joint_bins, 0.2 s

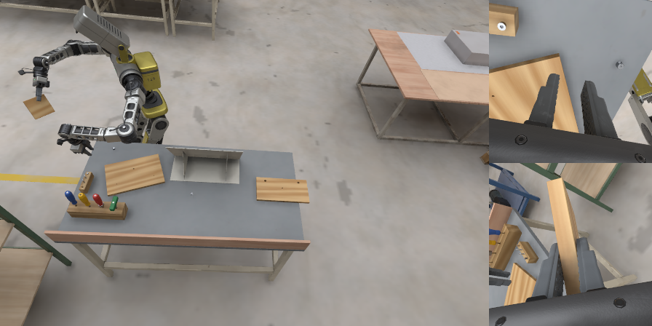R joints 77 37 -68 94 -95 54 39, 557 -33 282, 40 66 -63, 38 -75 -55, 15. L joints 72 68 -74 99 -85 98 -1, 388 346 155, -23 -10 -97, -50 -84 20, 26. Torso joints 421. Base. Camera 187 1572 1437, -35 -50 -79, -88 46 10

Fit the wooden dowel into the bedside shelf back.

128 128 128 128 128 128 128 2 138 135 121 123 126 120 166 60 129 128 128 128
